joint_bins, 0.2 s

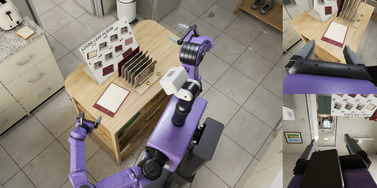R joints 170 -11 -86 142 126 -89 65, 300 -539 391, 94 -24 -23, 20 96 -20, 94. L joints 106 57 56 109 144 29 -82, 519 92 148, 23 -82 -53, -97 -24 -5, 94. Torso joints 796. Base. Camera 19 495 1453, 21 -45 -87, -88 -47 3

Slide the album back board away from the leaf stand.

128 128 128 128 128 128 128 255 109 100 137 98 122 148 115 255 128 128 128 128
